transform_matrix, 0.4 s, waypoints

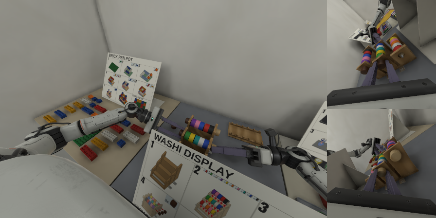R 474 -15 82, -25 94 -23, 68 0 -74, 31. L 477 147 88, 27 -89 -36, -80 0 -60, 31. Base. Camera 141 44 514, 67 39 -63, 51 -86 0
right matrix: 0.692 0.677 -0.249 0.474 0.340 -0.002 0.940 -0.015 0.636 -0.736 -0.232 0.082; gripper: 0.031
left matrix: -0.539 -0.798 0.269 0.477 -0.452 0.004 -0.892 0.147 0.711 -0.602 -0.363 0.088; gripper: 0.031
base: 0.000 0.000 0.000

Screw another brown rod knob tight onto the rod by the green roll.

right matrix: 0.772 0.574 -0.273 0.475 0.338 -0.006 0.941 -0.014 0.539 -0.819 -0.198 0.082; gripper: 0.044
left matrix: -0.609 -0.723 0.326 0.485 -0.466 -0.007 -0.885 0.147 0.642 -0.691 -0.333 0.087; gripper: 0.045
